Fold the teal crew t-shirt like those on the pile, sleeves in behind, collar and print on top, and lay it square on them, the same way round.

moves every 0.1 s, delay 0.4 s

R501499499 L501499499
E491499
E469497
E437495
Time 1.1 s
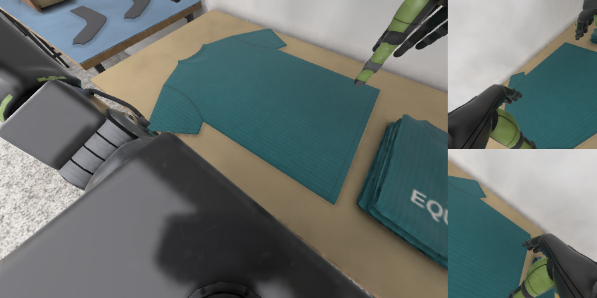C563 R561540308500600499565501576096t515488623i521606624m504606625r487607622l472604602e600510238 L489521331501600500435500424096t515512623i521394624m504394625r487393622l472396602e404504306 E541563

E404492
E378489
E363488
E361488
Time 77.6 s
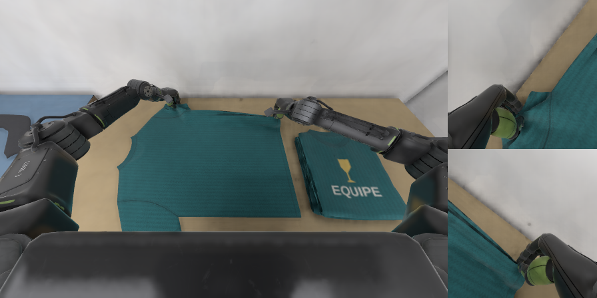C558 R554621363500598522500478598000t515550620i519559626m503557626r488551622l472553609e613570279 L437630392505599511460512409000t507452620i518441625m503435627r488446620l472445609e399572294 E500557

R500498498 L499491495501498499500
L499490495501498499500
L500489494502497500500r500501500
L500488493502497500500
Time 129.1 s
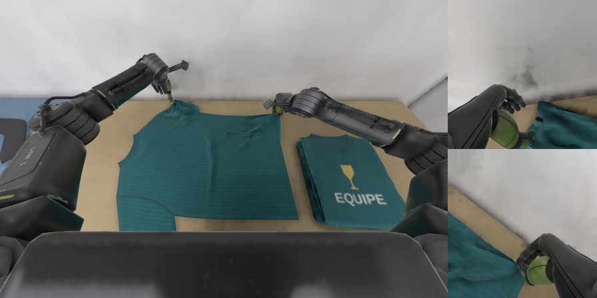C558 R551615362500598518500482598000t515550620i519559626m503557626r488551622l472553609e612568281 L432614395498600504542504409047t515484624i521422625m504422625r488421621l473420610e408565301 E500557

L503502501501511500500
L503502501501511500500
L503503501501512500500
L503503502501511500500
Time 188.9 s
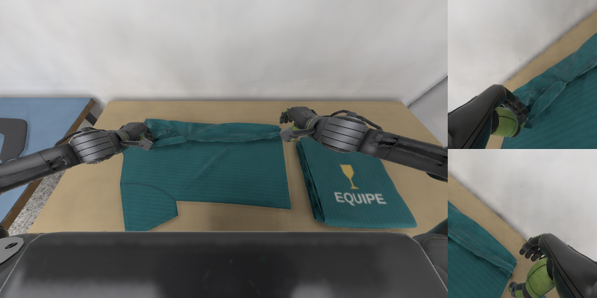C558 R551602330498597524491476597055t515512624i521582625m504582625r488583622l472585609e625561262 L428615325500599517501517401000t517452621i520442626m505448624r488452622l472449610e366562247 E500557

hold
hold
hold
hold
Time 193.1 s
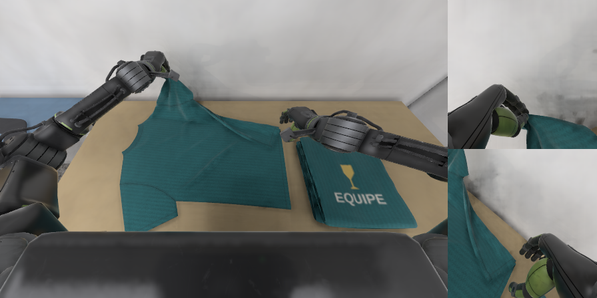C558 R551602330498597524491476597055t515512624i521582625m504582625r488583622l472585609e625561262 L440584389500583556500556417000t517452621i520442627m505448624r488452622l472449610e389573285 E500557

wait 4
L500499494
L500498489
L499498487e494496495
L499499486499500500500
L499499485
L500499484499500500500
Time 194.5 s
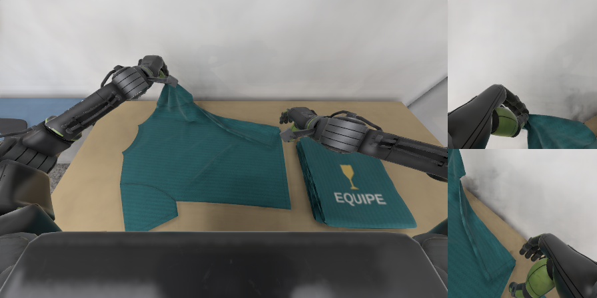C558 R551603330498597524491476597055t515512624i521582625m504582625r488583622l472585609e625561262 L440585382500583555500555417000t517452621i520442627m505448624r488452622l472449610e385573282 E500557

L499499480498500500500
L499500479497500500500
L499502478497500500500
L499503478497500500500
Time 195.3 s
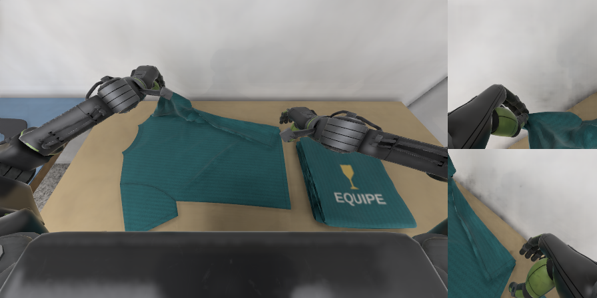C558 R551603330498597524491476597055t515512624i521582625m504582625r488583622l472585609e625561262 L439586365500586551500551414000t517452621i520442627m505448624r488452622l472449610e379572274 E500557

L499511478496500500500
L499512479496500500500
L498513480496500500500
L498513481496500500500
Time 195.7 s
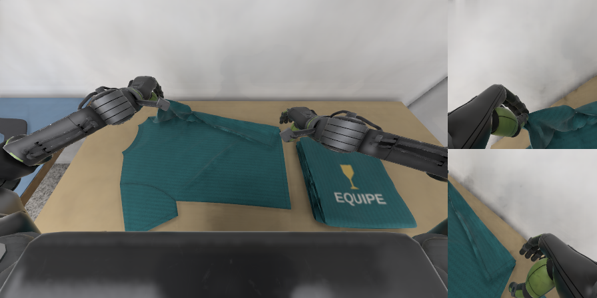C558 R551603330498597524491476597055t515512624i521582625m504582625r488583622l472585609e625561262 L439590355500589546500546411000t517452621i520442627m505448624r488452622l472449610e375570269 E500557

L498513481496500500500
L499514482496500500500
L498515483496500500500
L499516484495500500500
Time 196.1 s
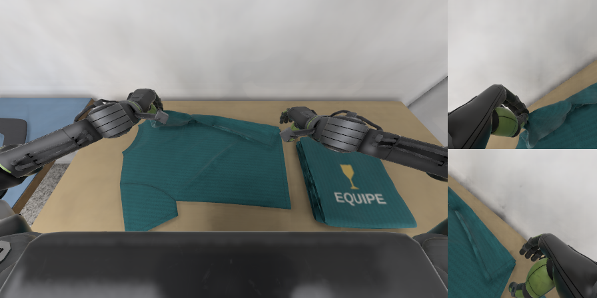C558 R551602330498597524491476597055t515512624i521582625m504582625r488583622l472585609e625561262 L438596346500591541500541409000t517452621i520442627m505448624r488452622l472449610e373570264 E500557

L498516485495500500500
L499516486496500500500
L499516488496500500500
L498516490496500500500
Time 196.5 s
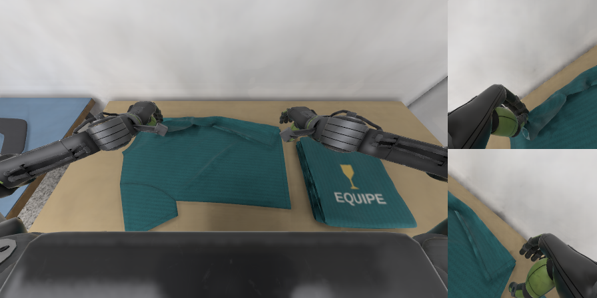C558 R551602330498597524491476597055t515512624i521582625m504582625r488583622l472585609e625561262 L437603339500594535500535406000t517452621i520442627m505448624r488452622l472449610e371569260 E500557

L498515492497500500500
L499515493498500500500
L500515494
L500514495499500500500
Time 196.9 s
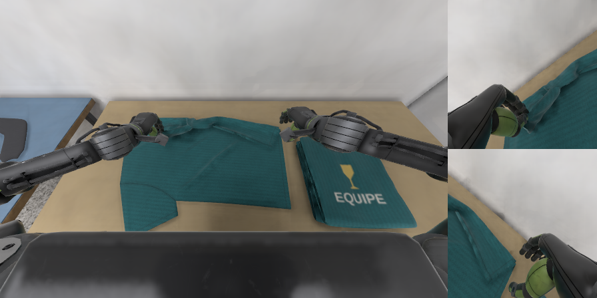C558 R551602330498597524491476597055t515512624i521582625m504582625r488583622l472585609e625561262 L437610333500596529501529404000t517451621i520442627m505448624r488452622l472449610e370570257 E500557

L499513495499500500500
L499512496498500500500
L500511497
L500510497
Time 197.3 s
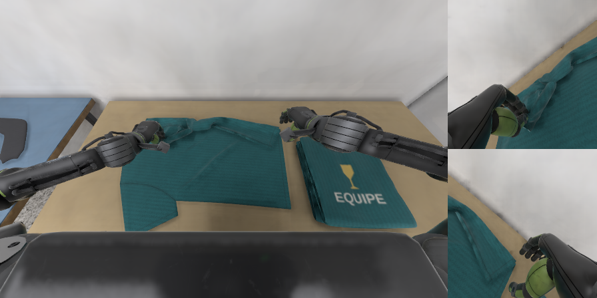C558 R551602330498597524491476597055t515512624i521582625m504582625r488583622l472585609e625561262 L436617331500596527501527404000t517451621i520442627m505448624r488452622l472449610e370571255 E500557

Le500498501
L500501499
hold
hold
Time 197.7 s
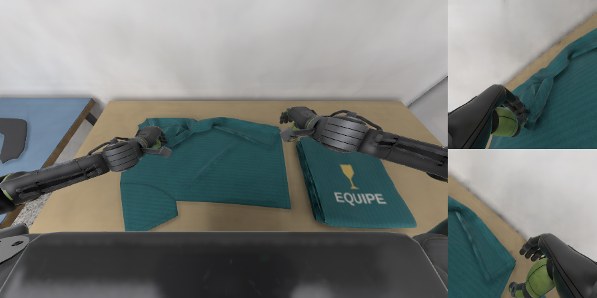C558 R551602330498597524491476597055t515512624i521582625m504582625r488583622l472585609e625561262 L436623329500597524501524403000t517451621i520442627m505448624r488452622l472449610e370573254 E500557

hold
R498502501499501500500t500501500m500499500r500499500l500499500
R496505502498502500500i500499500m501500500r500498500l500498500
R495508503498503500500t501506500i500497500m500499500
R495509504498503500500t500503500m500497500r500498500l500498500
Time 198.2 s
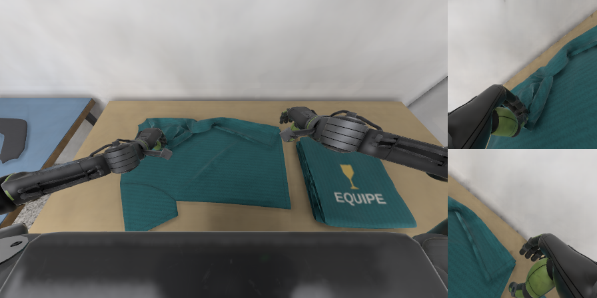C558 R551603330498597524491476597055t515512624i521582625m504582625r488583622l472585609e625561262 L436624329500597525501525403000t517451621i520442627m505448624r488452622l472449610e370573254 E500557

R495511504497504500500t500507500i500496500m500498500r500498500
R495512504497504500500t500501500i500498500m500496500r500497500l500497500
R494513504497504500500t500506500i500497500m500499500
R495514504496505500500t500501500m500496500r500497500l500497500
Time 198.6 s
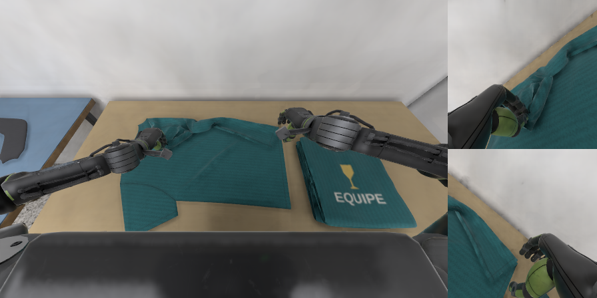C558 R549605331499598522494478597053t515513624i521581625m504582625r488581622l472583610e623563266 L436624329500597525501525403000t517451621i520442627m505448624r488452622l472449610e370573254 E500557

R495515504496505500500t500506499i500497500m500499500
R496516503496505500500t499500500m500496500r500497500l500497500
R496517502497505500500t500504500i500497500m500499500e492506510
R497518502497504500500t500499500m500497500r500497500l500498500
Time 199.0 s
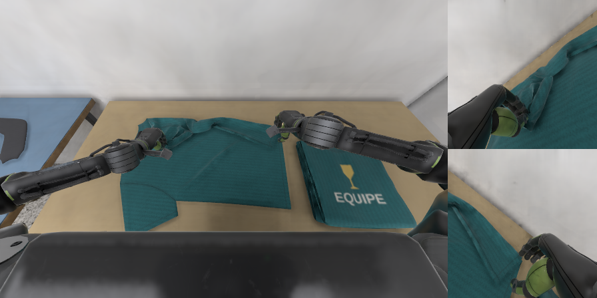C558 R547611333500598517500483598044t515518624i521577625m504578625r488578622l472580610e619567271 L436624329500597525501525403000t517451621i520442627m505448624r488452622l472449610e370573254 E500557

R497519502497504500500t501504500i500498500m500499500
R498520500497503501500t500499500m500498500l500499500
R499517500497503501500t500503500i500499500m500499500
R499513500t500498500i500500501m500499500
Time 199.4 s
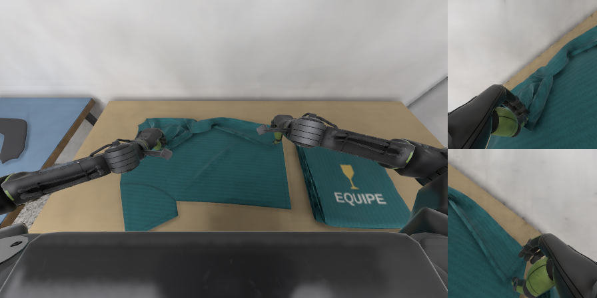C558 R545618334501599511507489599038t515521624i521574625m504575625r488575622l472577609e615571276 L436624329500597524501524403000t517451621i520442627m505448624r488452622l472449610e370573254 E500557

R500510500499501500500
R500508499
R500506499i500500499
R500505499
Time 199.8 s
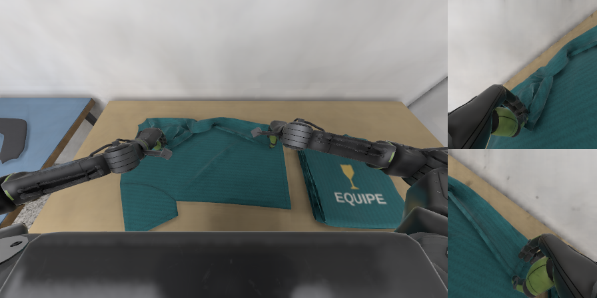C558 R544627335500600506513494599034t515523624i521572625m504573625r488573622l472575609e613575277 L436624329500597525501525403000t517451621i520442627m505448624r488452622l472449610e370573254 E500557

R501503499
R501502499r500498500l500498500
Rt500505499i500497500m500499500
R500499500t500504500m500496500r500496500l500496500
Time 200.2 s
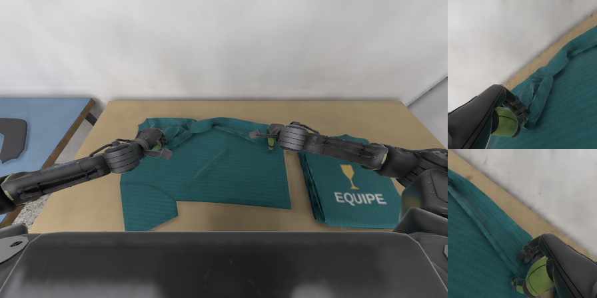C558 R544631335501600505513495599036t515522624i521572626m504573625r488573622l472575609e612576278 L436624329500597525501525403000t517451621i520442627m505448624r488452622l472449610e370573254 E500557

R500499501t500507499m500498500r500496500l500496500
R500499502t501516496i500493498m500496499r500496500l500496500
Rt500501500i500499500m500499500r500496500l500496500
R501498501t501510498i500494499m500496499r500497500l500496500
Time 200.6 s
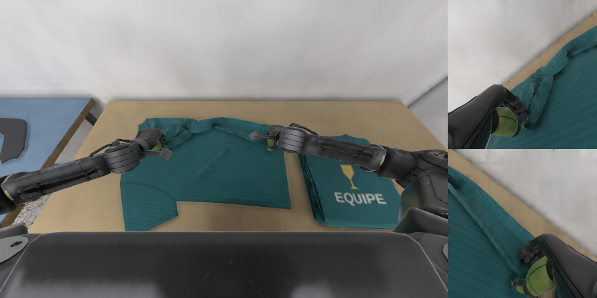C558 R544632335501600505513495599035t515522624i521572625m504573625r488572622l472574609e612577277 L436624329500597525501525403000t517451621i520442627m505448624r488452622l472449610e370573254 E500557

Rt502520492i499487497m500492498r500497500
R501499501t504531486i499482494m500489497l501498500
Ri500485495m500491497r500496500l501497500
R500499501t503516492m500494498r500495500l500495500
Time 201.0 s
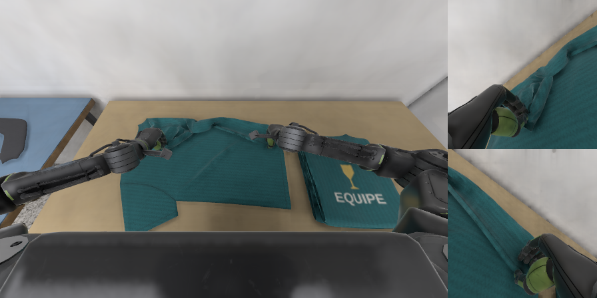C558 R544632336501600505513495599018t516534622i521566624m504569624r488567622l472569610e611577278 L436624329500597524501524403000t517451621i520442627m505448624r488452622l472449610e370573254 E500557

R500499501t502513494i499486495m500495499r500495500l500495500
R501499501i498485495m500495500r500496500l500496500
Rt502510496r500497500l500497500
R501499500t503512495i500484494m501494499r500497500l500497500
